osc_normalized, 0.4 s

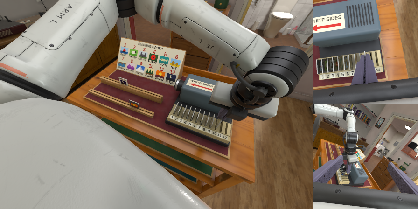R 379 -229 356, 37 92 -7, 86 -32 41, 128. L 474 37 114, 39 9 -91, 23 -97 0, 1. Base. Head 39 49. Camera 131 49 467, 51 41 -75, 63 -78 0

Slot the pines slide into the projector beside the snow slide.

[0.000, 0.000, 0.000, 0.000, 0.000, 0.000, -1.00, -0.005, 0.005, -0.101, 0.000, 0.000, 0.000, 1.00, 0.000, 0.000, 0.000, 0.000, 0.000]
